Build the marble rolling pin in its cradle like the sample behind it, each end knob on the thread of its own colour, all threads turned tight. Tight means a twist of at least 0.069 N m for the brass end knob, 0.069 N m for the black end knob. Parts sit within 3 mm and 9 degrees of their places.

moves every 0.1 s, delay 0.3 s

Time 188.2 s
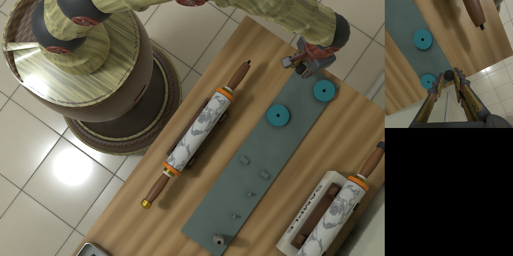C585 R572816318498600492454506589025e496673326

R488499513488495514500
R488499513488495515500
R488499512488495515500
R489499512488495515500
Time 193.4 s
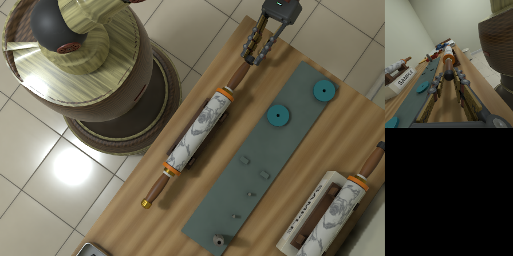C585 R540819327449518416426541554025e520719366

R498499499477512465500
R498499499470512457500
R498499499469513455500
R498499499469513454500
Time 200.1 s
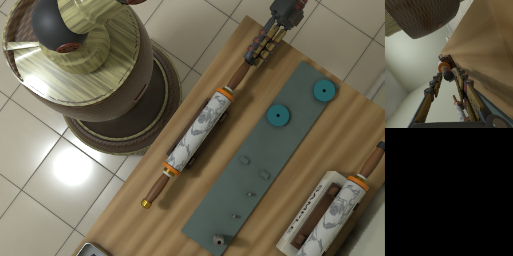C585 R540819327441520422548587487037e520721362

R498498500526490536500
R499499500532488544500
R499499500532488544500
R499498499532489544500
R498498499532489544500
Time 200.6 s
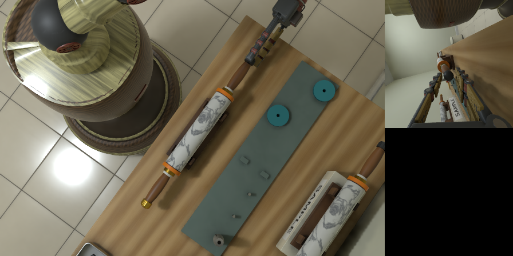C585 R540819327442520421517598513037e520721362

R499498499532488544500
R499498500532488544500
R498499500532488544500
R498499500532488544500
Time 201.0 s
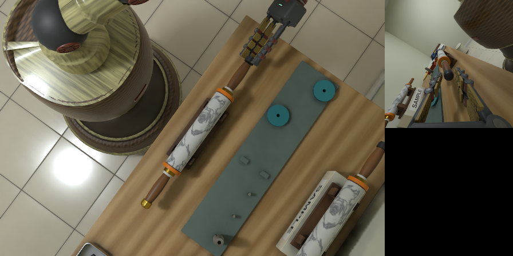C585 R540819327441521422454571554037e520720362

R499498500531488544500
R499498500531488544500
R498498499532488545500
R498498499532488545500
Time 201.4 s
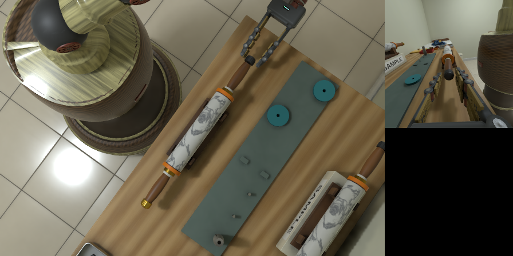C585 R540820327442521422420499559037e521720362

R498498500532489544500
R499498500532489544500
R499498500532488544500
R499499499532488544486
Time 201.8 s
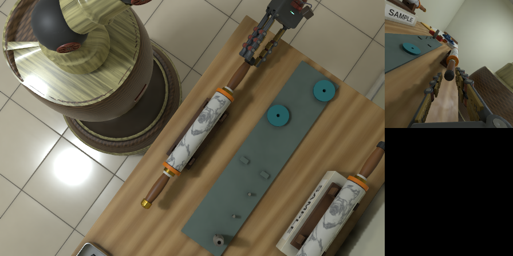C585 R540819327442520421437427528037e521720362

R498499500532488544500
R498498500530489541500
R498498500519493526500
R499498499505498507500
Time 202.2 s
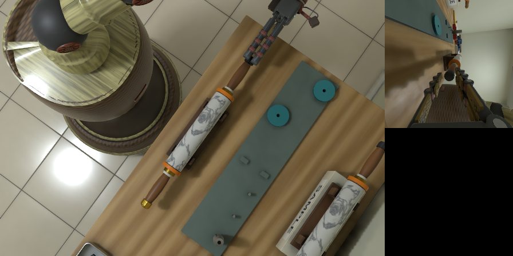C585 R540820327442521422494402479037e522719362

R499499499488504484500
R499499500475509465500
R499499500469512456500
R499499500468512455500
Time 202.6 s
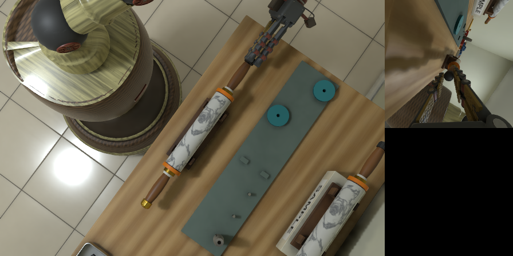C585 R540819327442521421522411460027e522719363

R498499500468512455500
R498499500468512454500
R498499500468512454500
R498499500468512455500
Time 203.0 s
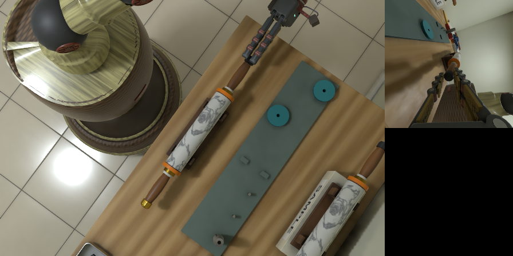C585 R540819327441520421462408505026e522720362

R499500500468512455500
R499500500468512455500
R499500500468512455500
R499500501469511454500
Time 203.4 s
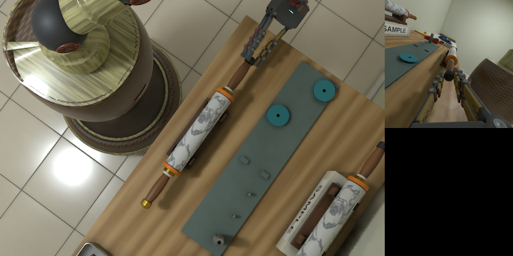C585 R540819327441520421422462549026e521720362

R499500501469511454500
R499499500469512454500
R499499500468513454500
R499499500468513454500
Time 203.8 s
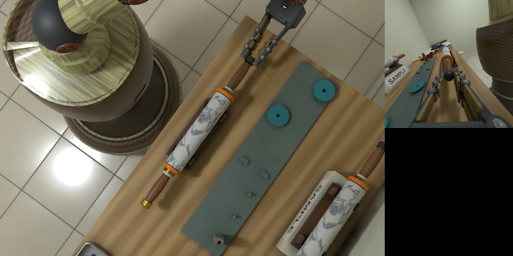C585 R540819327442520421431540560026e521721362

R499500500469512455500
R499499499469512455510
R499499499469511454500
R499500499471511457500
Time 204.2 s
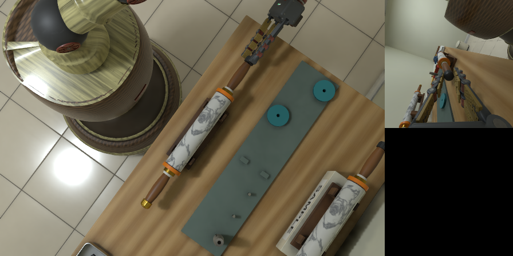C585 R540819327441519421485593534027e520721362

R499500499482507472500
R499500499493503489500
hold
hold
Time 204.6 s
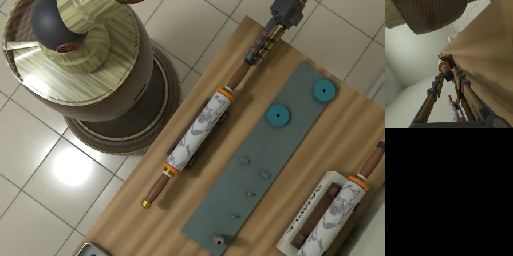C585 R540819327441520422544589489028e519722362

hold
hold
hold
R499498500513495518500
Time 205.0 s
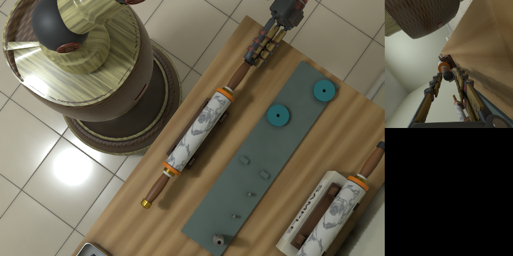C585 R540820327441520422548587487037e519722361

R499498500526490536500
R498498500532488544500
R498498500532489544500
R498498499532489544500
R499499499532488544500
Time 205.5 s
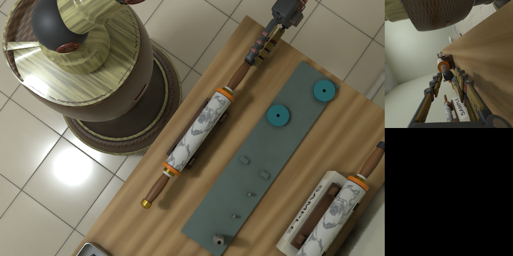C585 R540819327442520421525597507037e519722362

R499499499532488544500
R499498500532488544500
R498498500532488544500
R498498500532488544500
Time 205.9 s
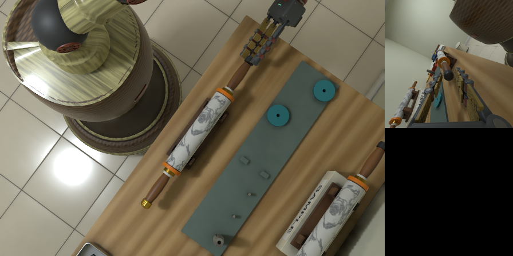C585 R540820327442521422461577550037e520721362

R499498500531488544500
R499499500531488545500
R498499499532489545500
R499498499532489544500
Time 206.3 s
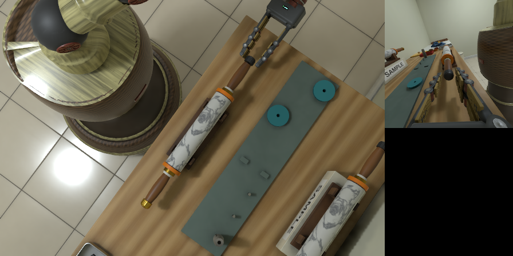C585 R540819327442521421421509561037e520720362

R499498499532488544500
R498498500532488544500
R498498500532488544500
R498498500532488544486
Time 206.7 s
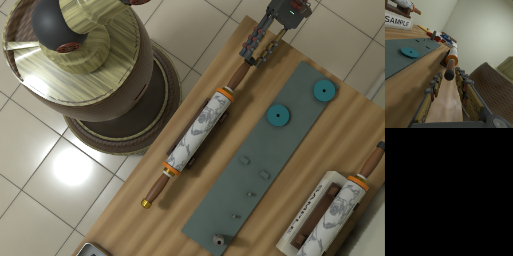C585 R540819327441521422432435534037e521720362

R499498500532488544500
R499498500530489541500
R499499499519493526500
R498499499505498507500
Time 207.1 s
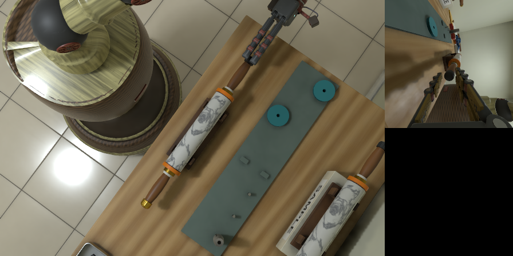C585 R540819327442521421486402485037e521719362

R498498499488505484500
R498498500475509465500
R498499500469511457500
R498499500468512455500
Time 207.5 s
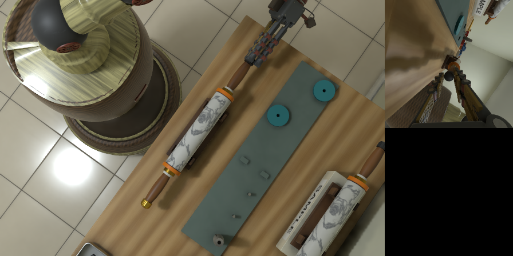C585 R540819327442521421525413458027e522719362

R498499500468512455500
R498499500469512455500
R498499500469512455500
R498499500469512455500
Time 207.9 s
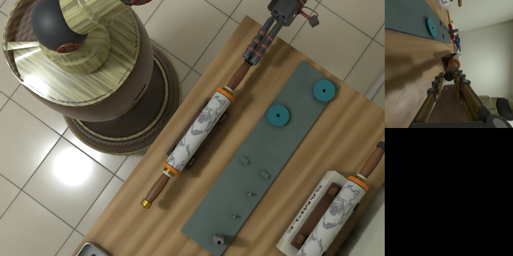C585 R540819327442520421469405499027e521720362

R498499500468512455500
R499500500468512455500
R499500500469512456500
R499500500469512456500
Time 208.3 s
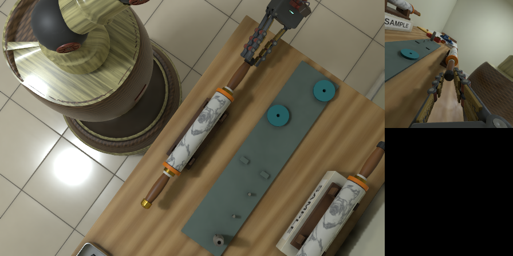C585 R540819327442521421424453544026e521720362

R499499500469512455500
R499499500469512455500
R499499500469512455500
R499499500469512454500
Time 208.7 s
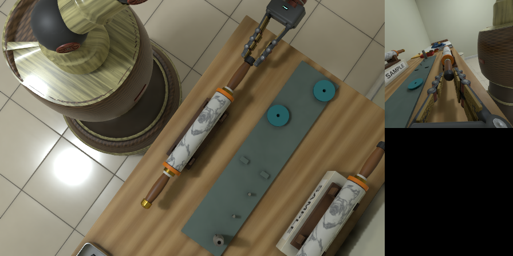C585 R540819327442520421427530561026e520721362

R499499500469512454500
R499500499469512455510
R498500499469512455500
R498500499471511458500
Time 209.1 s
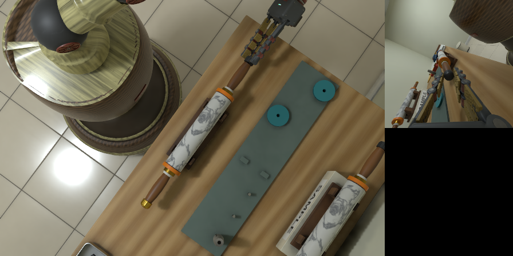C585 R540819327442520421477589539027e519721362

R499500499482507473500
R499499499493503489500
Re505499502
hold
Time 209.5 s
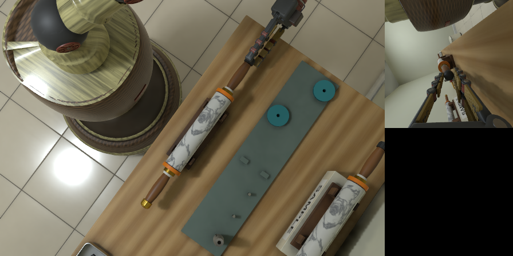C585 R540819327442520421540591493030e519722361

hold
R498498500
hold
hold
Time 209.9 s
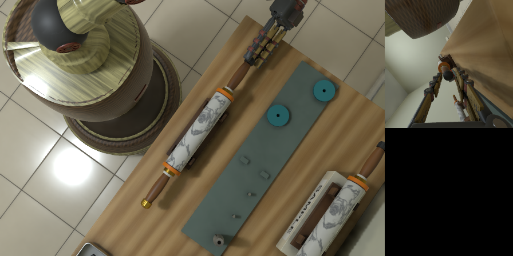C585 R540820327441520422548587487037e519722361

hold
R499498500513495518500
R499498500526490536500
R498499500532489544500
R498499499532489544500
R499498499532488544500
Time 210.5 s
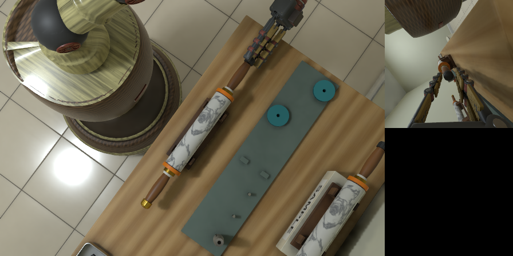C585 R540819327442520421540592494037e519722362

R499498500532488544500
R498498500532488544500
R499498500532488544500
R499499499532488545500
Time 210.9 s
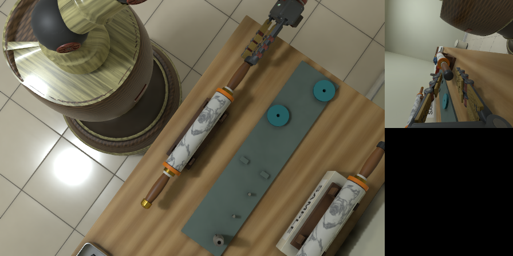C585 R540819327442521421476588541037e520721362

R499499499532489545500
R498499499531489544500
R498498500532488544500
R498498500532488544500
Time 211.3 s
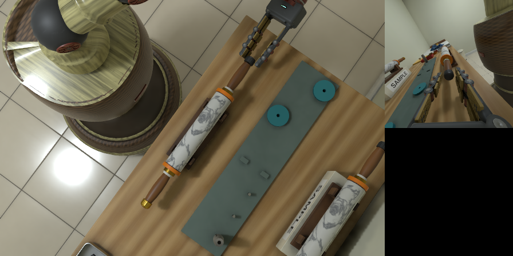C585 R540819327442521421427528562037e520720362

R499498500532488544500
R499498500532488544500
R499498500532488544500
R498498500532488544500
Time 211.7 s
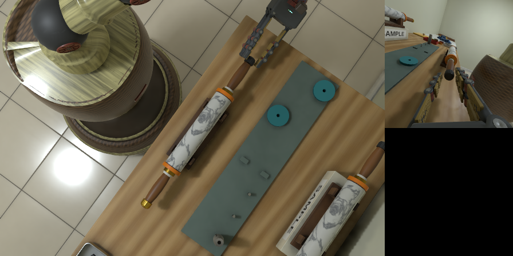C585 R540819327442521422424451543037e521720362

R498499499531489544486
R499498500531489544500
R499498500530489541500
R498498499520493526500
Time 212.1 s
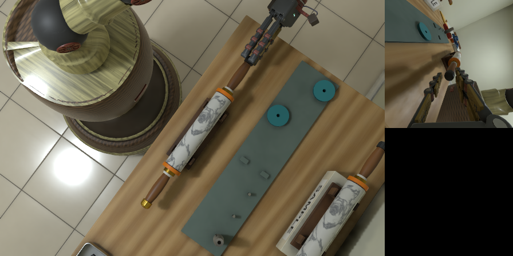C585 R540819327442521421470405497037e521719362

R497498499505498507500
R498498499488504484500
R499499500475509465500
R499499500469511457500
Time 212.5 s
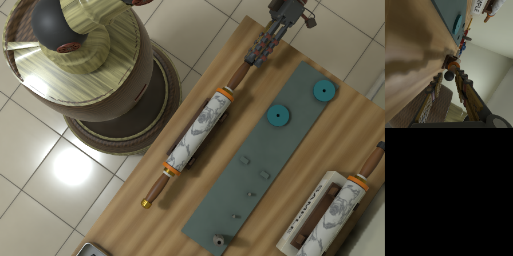C585 R540819327441521422525412458031e522719362

R498499500468512455500
R498499500469512455500
R498499500469512455500
R498499500468512455500
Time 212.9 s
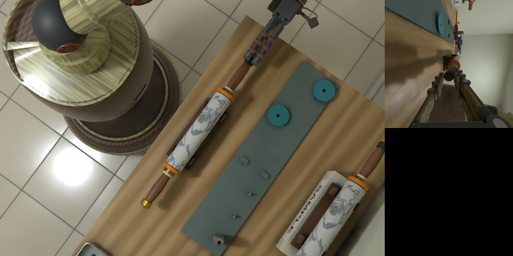C585 R540819327442520421485402486027e522720362

R498499500468512455500
R499499500468512455500
R499500500469512455500
R499500500469512455500
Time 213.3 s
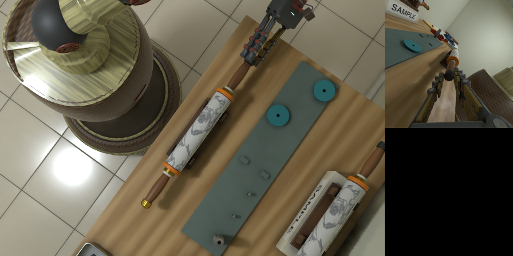C585 R540819327442520421431436535026e521720362

R499500500468512455500
R499500500468512455500
R499499500469512455500
R499499500469512455500
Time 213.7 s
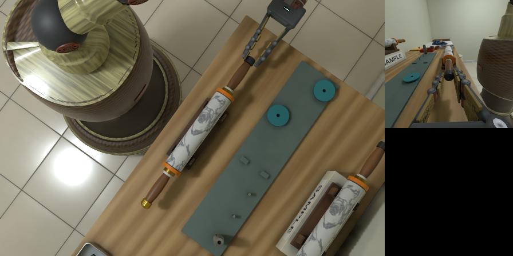C585 R540819327442520421421511561026e520720362

R499499500469512454500
R499499500469512454500
R498500499469512455510
R498500499469512455500
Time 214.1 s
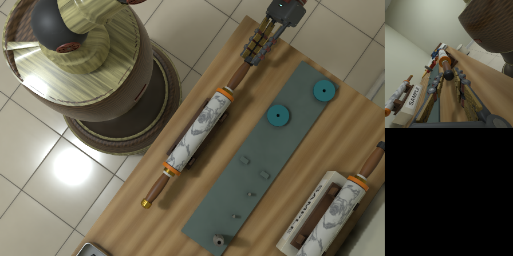C585 R540819327442520421461579548027e520721362

R498500499471511458500
R499500499482507473500
R499500499493503489500
Re505500502
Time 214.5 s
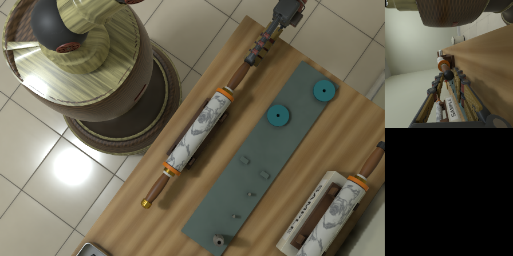C585 R540819327441520421526596505027e519722361

R498498500
hold
hold
hold
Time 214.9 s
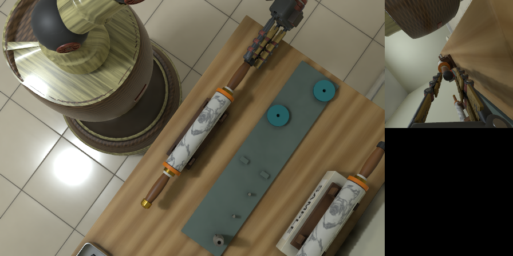C585 R540820327441520422548587486037e519722361

R499498500513495518500
R499498500526490536500
R498499500532488544500
R498499499532489544500
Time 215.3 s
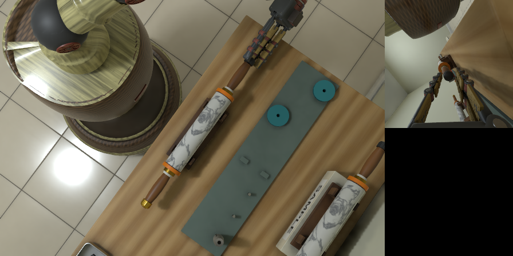C585 R540819327441520422548587487037e519722361

R499498499532489544500
R499498499532488544500
R499498500532488544500
R498498500532488544500
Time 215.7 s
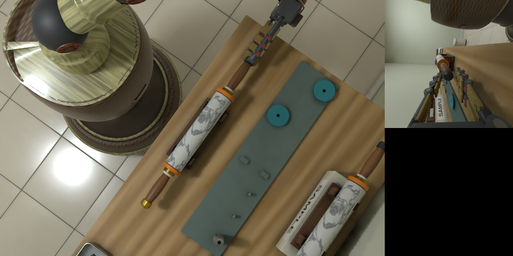C585 R540820327442521422492595531037e520721362

R498498500532488544500
R499498500532488544500
R499499500531488545500
R498499499531488545500
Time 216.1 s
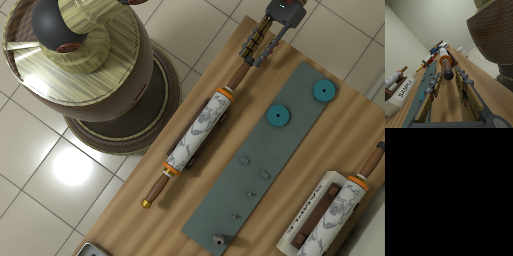C585 R540819327442521422436547560037e520720362

R498498499532489544500
R499498500532489544500
R499498500532488544500
R499498500532488544500
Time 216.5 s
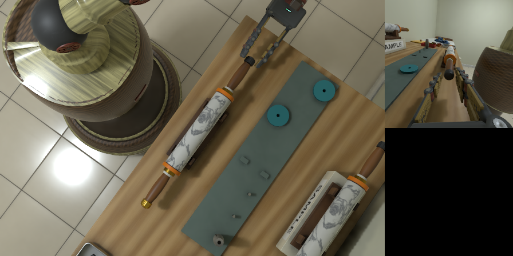C585 R540820327442520421420469551037e521720362

R498498500532488544500
R498499499532488544486
R499498499532488544500
R499498500530489541500
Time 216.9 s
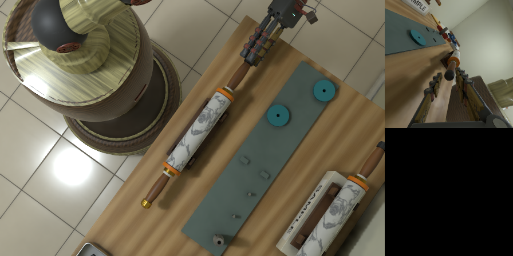C585 R540819327442521422455411510037e521720362

R498498500519493526500
R498498499505498507500
R498498499488505484500
R498499499475509465500
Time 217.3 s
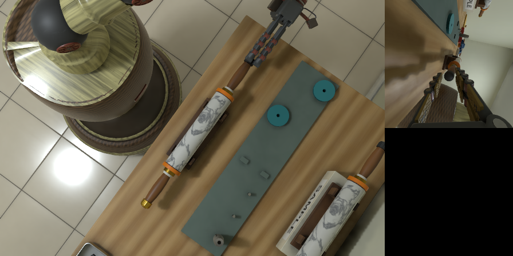C585 R540819327442521421517409463036e522719362

R498499499469511457500
R498499499468512455500
R498499499468512455500
R498499500468512455500
